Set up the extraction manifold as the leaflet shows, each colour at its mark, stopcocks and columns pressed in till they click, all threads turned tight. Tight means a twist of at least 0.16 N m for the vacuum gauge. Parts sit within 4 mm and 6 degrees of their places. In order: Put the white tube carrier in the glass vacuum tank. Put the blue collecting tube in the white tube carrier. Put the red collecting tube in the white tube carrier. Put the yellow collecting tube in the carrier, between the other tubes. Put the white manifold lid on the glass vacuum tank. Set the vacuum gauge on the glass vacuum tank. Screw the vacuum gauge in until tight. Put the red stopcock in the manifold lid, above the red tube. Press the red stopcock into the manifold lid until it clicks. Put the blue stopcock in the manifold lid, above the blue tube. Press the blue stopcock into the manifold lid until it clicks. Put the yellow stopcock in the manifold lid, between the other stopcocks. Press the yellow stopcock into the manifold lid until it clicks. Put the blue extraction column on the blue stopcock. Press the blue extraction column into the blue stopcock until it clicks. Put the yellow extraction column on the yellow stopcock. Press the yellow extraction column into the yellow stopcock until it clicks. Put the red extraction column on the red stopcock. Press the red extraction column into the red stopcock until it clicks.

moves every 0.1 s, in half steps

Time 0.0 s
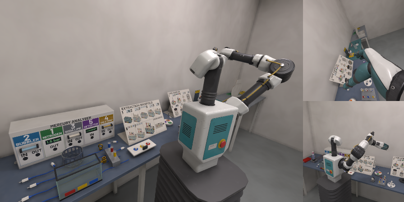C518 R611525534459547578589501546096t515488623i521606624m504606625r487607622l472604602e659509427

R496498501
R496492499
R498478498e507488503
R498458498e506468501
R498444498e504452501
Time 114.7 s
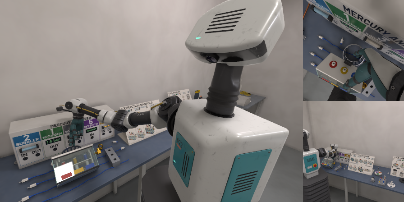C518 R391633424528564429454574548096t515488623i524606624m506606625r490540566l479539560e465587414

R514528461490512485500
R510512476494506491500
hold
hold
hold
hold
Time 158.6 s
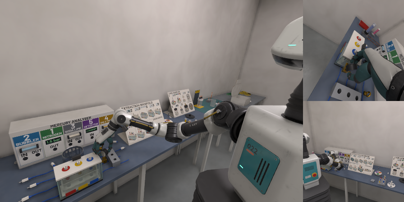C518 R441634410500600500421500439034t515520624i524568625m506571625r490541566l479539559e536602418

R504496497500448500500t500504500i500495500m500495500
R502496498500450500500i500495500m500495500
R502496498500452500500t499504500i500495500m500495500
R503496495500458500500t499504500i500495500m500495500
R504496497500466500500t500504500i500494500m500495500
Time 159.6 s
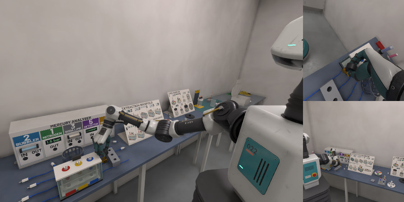C518 R440634410500600500455500411016t515529624i524560626m506561626r490541566l479539559e525597412

R504496501500594500500t504533486i496480492m499483491r500500497
R504496501500596500500r500500497l501501497
R502496502500598502500r500500497
R502496502500600502500m499483491r500500497l501501498
R504496499502602502500r500500497l500500498
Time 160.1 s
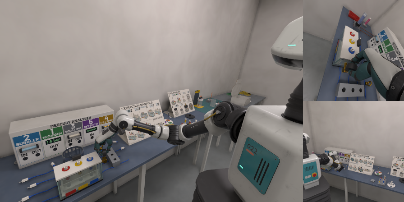C518 R440634410500600500403500475014t514531624i523559626m507560625r490541561l479540555e541606416

R502496500502606500500
R502496502500614500500r500501497l500500498
R504496501500618500500
R504496499502616500500
R504496499504614499500r500501498l500501499
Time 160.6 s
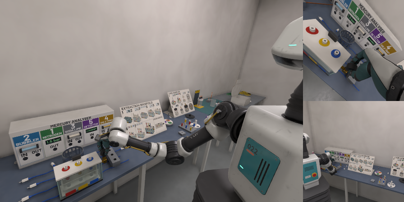C518 R440634411500600499427501568014t514531624i523559626m507560625r490541557l478540552e533617392

R504496499502614500500
R504496499502614500500
R504496499502616498500
R504496499502608498500
R504496499500602500500
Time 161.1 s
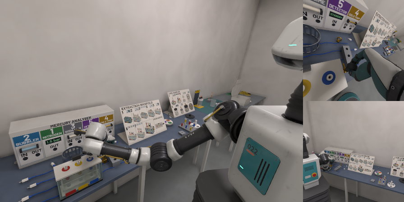C518 R441635411500600500519500598014t514530624i523558626m507560625r490542556l478541551e514605375

R506494499500576502500
R504494497502536500500
R504494497500510500500
hold
hold
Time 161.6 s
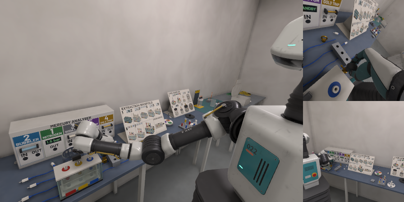C518 R441635411500600500552500586014t514530624i523558626m507560625r490542556l478541551e507597373

R502494498500498500500t504523492i499487495m498488494r500501500
R502494498500496500500t501507499i500496499m499496499r500501500
R502494498500482500500t500499500i499501500m501501500r500499500
R502496498500468500500t500497500i499503500m501503500r500499500
R502496498500456500500t500495499i499506499m501505499
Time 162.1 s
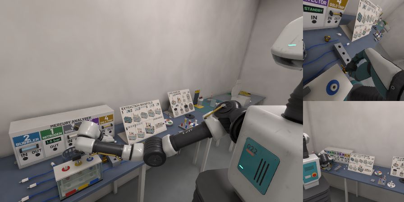C518 R441634411500600500541500591019t514528624i523561626m507562625r490542556l478541551e509600373

R502496498500450500500t500483500i500520499m500517500r500498503l500499504
R502496500500450500500t501485500i500524498m500517500r500499506l500499503
R502498500500452500500t501491500i501514499m499512500r500499505l501498505
R502498500500450500500i501502500l501499504
R502496500500446500500r500500502l501499504
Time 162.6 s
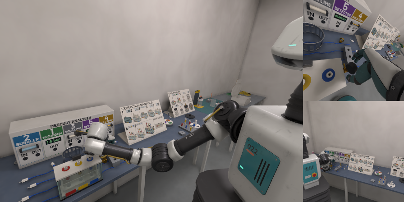C518 R441634411500600500497500600054t515513624i523583625m506580625r490540562l479539557e518610376

R502496498500438502500i500497500r500500502l500500502
R502496498500426502500r500500502l500500502
R502498498500410500500r500500502l500500501
R502496498500396500500r500500502
R502496498500390500500
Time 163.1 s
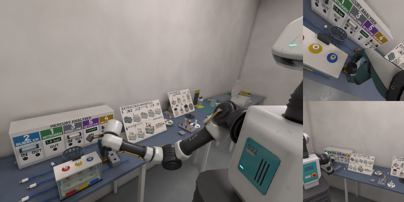C518 R440634411500600500432500573052t515513624i524580625m506580625r490540565l479539560e532617389

R502496498500388500500
R501496496498390500500
R501496496498392500500t500505500i500495500m500495500
R501496496498408500500
R501498494498426500500t500505500i501497501m500495500
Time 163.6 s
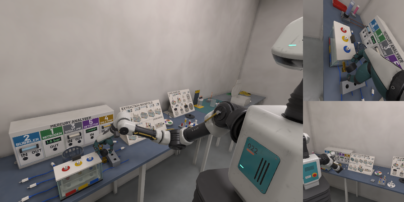C518 R441634411500600501401500487044t515516624i523574625m506577625r490540566l479539560e541608414

R499498494498438500500t500504500i501497501m500495500
R499498496498440500500t500503500i501497500m500495500
R501498496498444500500t500504500i501496500m500501500
R502496498500446500500i500496500
R502496498500448500500t500504500i500496500
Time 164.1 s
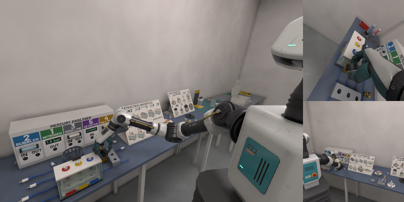C518 R440634410500600500421500439033t515522624i524568625m506572625r490540566l479539560e536602418

R501496496500450500500t500504500i500496500
R503498495500454500500t500504500i500496500
R503498495500458500500t500504500i500496500
R502498498500466498500t500503500i500496500
R502498498502476498500t500503500i500496500
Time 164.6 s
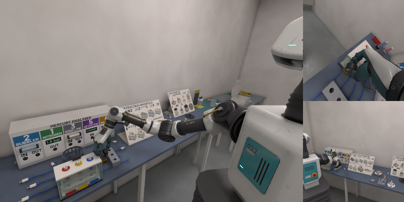C518 R441634410500600500451500413025t515527624i524562625m506572624r490540566l479539560e526597413

R502498498502488500500t500503500i500495500
R504500497500502500500t500503500i499500500
R504500499500538500500t500505499i499496499m500499501
R502500502502576500500t502518494i498490496m500493498r500501498l500500498
R502500500502594500500t504530488i497484494m500487496r500500497l501500497
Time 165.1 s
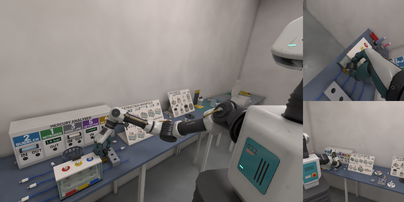C518 R441634410500600501434501425019t514531624i524560625m506570624r490540565l479539559e531600416

R502496498500598500500t505531487i497483493m500487496
R500496498500600502500t507531487i497481492r500500497l501501497
R500496498500602502500i497480492m499489497r500500497
R500496498500604502500m499489496l500500498
R500496498500608502500t508531486r500500497l500500498
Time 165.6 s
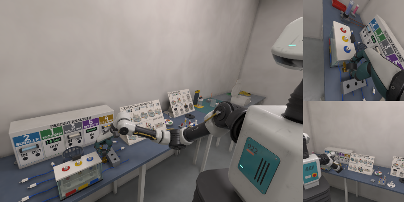C518 R441634410500600500400500504015t512533623i526558625m507566624r491540561l479540555e541611411

R500496498502610500500
R500496500502612500500t509531485r499501497l500501498
R500496500502612500500
R500496500502614500500
R500496500502614500500t509532486r500501499l500501499
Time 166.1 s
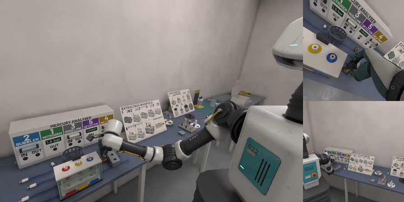C518 R441634410500600499449501586015t513532623i526558625m507565624r490541557l479541552e528616385

R500496500502614500500
R502496500502612500500
R502496500502608500500t510532486r500501499
R502496500502598500500
R502494500502562500500
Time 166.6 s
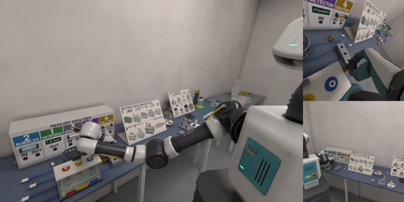C518 R441634410500600500542500591015t513532623i526558625m507565624r490542556l478542551e509600373

R502494502500524500500
hold
Rt511532485i494481491r500501500
hold
Rt506517494i496490496m499495498
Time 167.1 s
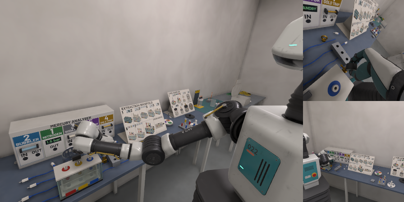C518 R441634410500600500551500586015t514532623i526558625m507565624r490543556l478542551e507597373

R500496502t499500500i500499500m500501500r500499500
R500496502500476500500t499498500i501502500m500502500
R500496502500438500500t500497500i501504500m500504500
R502496500500416500500t501490500i500514499m500511501r500499502l500499501
R504496499500420500500t502481500i498524499m500517501r500500504l500499504
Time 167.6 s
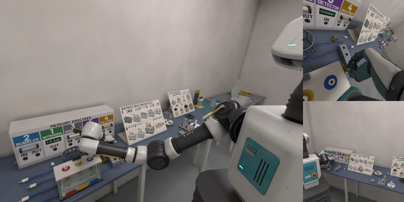C518 R441634411500600500518500598027t514526624i527565625m506571624r490542557l478541552e514606375

R502496500500436500500t501485500i498517500m500511501r500499503l500499503
R502496498500446500500t501493500i498507500m500503500r500499506l501498503
R501496496500448500500m500499500l501498503
R502496498500448500500i499499500r500500504l501499503
R502496500500446500500
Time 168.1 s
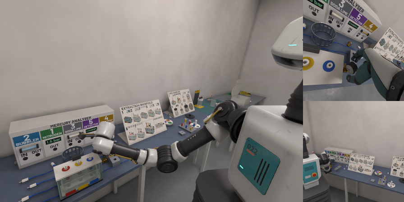C518 R441634411501600500466500594053t515513624i524581625m507581625r490540564l479538557e524614380

R502496498500436502500r500500502l500500502
R502498498500424502500
R502498498500408500500
R502496498498396500500
R502494498498388500500
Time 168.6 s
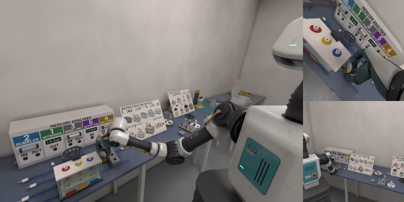C518 R440635410500600501412500547053t515513624i524581625m507581625r490540566l479538559e537616398

R502496498498390500500
R501496496498394500500
R501498492498398500500t500505501i501496501m500496501
R498498490498414500500
R499498492498430500500t500505500i501496500m500495500
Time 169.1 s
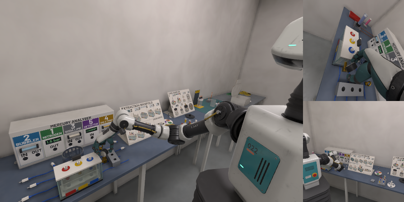C518 R441634410500600501409500459044t515516625i523573625m506577625r490540566l479538559e539604418

R499498494500438500500t500505500i501495500m500495500
R502498498500440498500t500505500i501495500m500495500
R504498497500442498500t500504500i500495500m500496501
R504498497500444500500t500505500i500495500m500496501
R502498498500448500500t500505500i500495500m500496500
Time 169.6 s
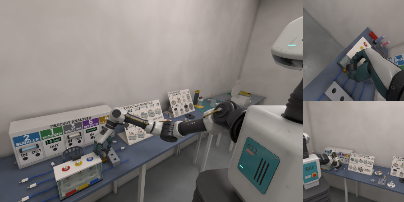C518 R441634410500600500442500418029t515523625i524566625m506569626r490540566l479538559e529599415

R502496498500450500500t500505500i500495500m500494500
R504494497500454500500t500505500i500495500m500495500
R504496497500458500500t500506500i500495500m500495500
R504496499502466500500t500506500i500495500m500494500
R504496497502476500500t500500499i500499500m500494500
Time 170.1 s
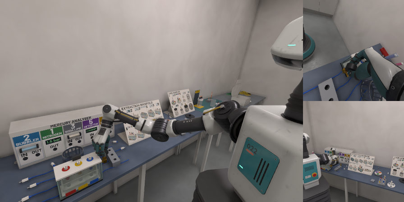C518 R440634410500600500478500403017t516529625i524561626m506561626r490540566l479538559e517592407

Rt500508498i499494499m500497499
R504496499500502500500t501522493i497488496m499492496r500500498l500501498
R504496501500534500500t502535486i497483493m499488493r500500497l501500497
R502496502502566502500t503537483i496480491m499485491l501501497
R502496502502586502500t504536484r500500497l501501497
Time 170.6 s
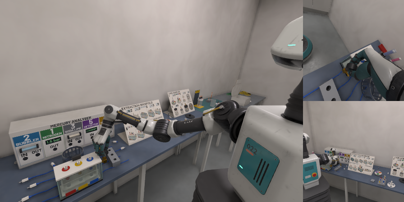C518 R441635410500600501461501408014t514531624i524559626m506560625r491540563l479539556e523596411

R502496500500592502500m499483491r499500497
R500496500500596502500l500500498
R500496500500596502500r500500497l500500498
R500496500500596502500
R500496500500600502500r500501497l500501498
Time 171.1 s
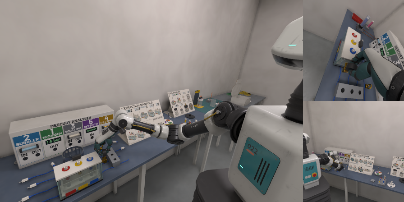C518 R440635410500600500405500468014t514531624i523560626m505560625r490540559l479540553e540606417

R502496502500604500500
R502496502500608500500
R502496502502610500500r500501498l500501499
R502496502502610500500
R502496502502610500500
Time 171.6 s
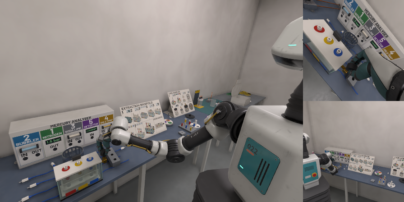C518 R440635410500600499419501558014t514531624i522559626m505560625r490542556l478541551e535617395

R504494501502610500500r499501499
R504494501502610500500
R504494499502610500500
R506494499502608500500
R506494499502606500500
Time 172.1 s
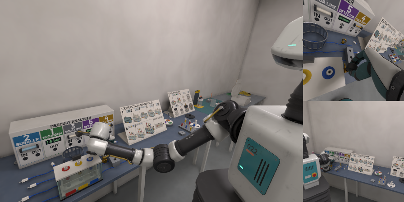C518 R441635411499600500503500600014t514531624i522559626m505560625r489543556l478542551e517609376

R504494499502602498500
R506494497502570498500
R506494497500530500500
hold
hold
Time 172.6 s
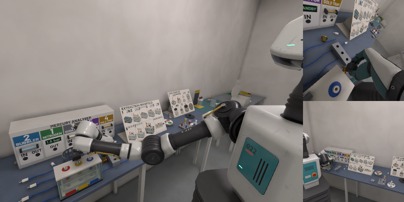C518 R441635411500600500552500586014t514531624i522559626m505560625r489543556l478542551e507597373

Rt505530488i498483493m500486493
R504494497500498500500t502513497i500493498m500494498
R504494497500496500500t500499500i500501500m500501500
Rt500497500i499503500m500503500
R502496498500494500500t499496499i499504499m500504499
R502496500500488500500t500488499i500515499m500514499r500500503l500499503
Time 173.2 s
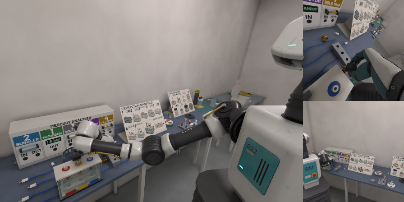C518 R441634410500600500550500587021t514528624i522563626m505563625r489543556l478542551e507597373

R502498500500474500500t500484499i500519499m501517500r500499503
R502498500500460500500t501488500i501514500r500498507l501498506
R502498500500450500500r500499504
R502496498500446502500i501501500m501502500r500500504l500500503
R502496498500438502500t501497501r500500502l500500502
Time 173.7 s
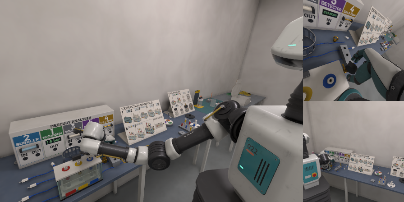C518 R441634411500600500516500599052t515513624i523581625m506580625r490541563l478539557e514606375

R502496498500428500500r500500502
R502498500500412500500t500501500r500500502
R502498500500396500500l501500501
R502496500500390500500r500499501
R502494498500388500500
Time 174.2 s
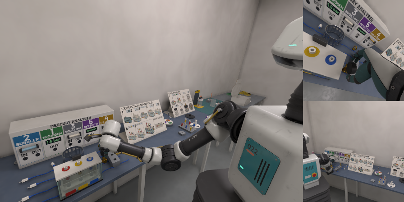C518 R441634411500600500439500579052t515513624i524581625m506581625r490541565l479539559e530617387

R501496496500388500500
R501496496498390500500t500505500i500495500m500495500
R501496496498408500500
R501496496498426500500t500505500i500495500m500495500
R499496496498436500500t500504500i500495500m500495500
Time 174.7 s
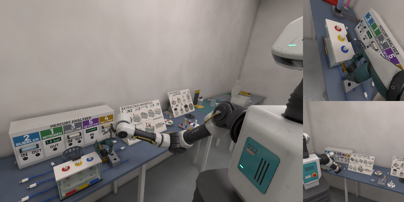C518 R441634410500600501400500504042t515518624i523574625m506576625r490540566l479539559e541611410

R499496496498442500500t500504500i501496500m500495500
R500498498498444500500t500504500i501496500m500495500
R502498498498446500500t500499500i500496500m500501500
R501496496498448500500i500496500
R503496495500452500500i500496500
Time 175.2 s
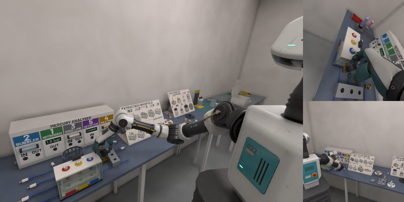C518 R440634410500600500411500455036t515520625i524567625m506573625r490540566l479539559e539604418

R504496497500454500500i500496500
R504496497500456500500i500496500
R502496498500466500500i500496500
R501498496500476500500i500496500
R501498496500488500500i500496500
